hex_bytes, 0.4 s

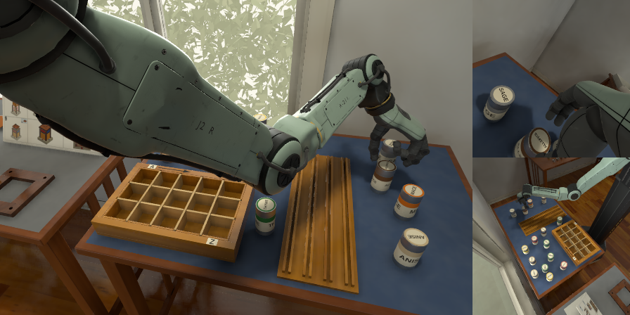R 393 501 633, 0 100 0, 98 0 -20, 58, tips 19 17 149, 31 94 150, 8 95 149, -14 48 79. Base. Camera 622, -2 61 79, 100 3 0

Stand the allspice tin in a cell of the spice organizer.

8207F08AC8008008008517FF8298008007E58008017F3801800800800800800800
